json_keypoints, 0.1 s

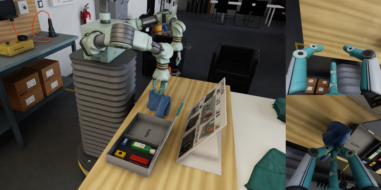R 450 -200 169, 0 -1 -100, -7 -100 1, 0, tips 0 -10 148, 4 6 148, -6 4 146. L 448 226 200, 0 0 -100, 65 -76 0, 60, tips 0 38 147, 33 -19 146, -33 -19 146. Base. Camera 650 -1175 737, -25 82 -51, 95 31 4
{"right": {"points": [450.4, -199.2, 289.2, 450.8, -189.8, 169.2, 449.5, -209.9, 169.3], "thumb": [0.0, -10.4, 147.9], "index": [3.9, 5.8, 147.8], "middle": [-5.6, 4.0, 146.2]}, "left": {"points": [447.8, 226.2, 320.3, 473.9, 195.2, 200.4, 421.9, 256.4, 200.1], "thumb": [0.0, 38.3, 146.7], "index": [33.1, -19.4, 146.5], "middle": [-33.0, -18.7, 146.5]}, "base": [0.0, 0.0, 0.000]}

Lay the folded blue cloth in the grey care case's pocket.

{"right": {"points": [448.3, -233.3, 277.1, 449.3, -196.4, 158.4, 446.7, -261.3, 156.0], "thumb": [0.0, 22.3, 123.6], "index": [-30.9, -17.7, 111.0], "middle": [29.5, -17.2, 111.6]}, "left": {"points": [447.8, 226.9, 320.1, 474.0, 195.8, 200.2, 421.8, 257.1, 200.0], "index": [32.8, -19.3, 146.5], "middle": [-32.9, -18.6, 146.5]}, "base": [0.0, 0.1, 0.000]}
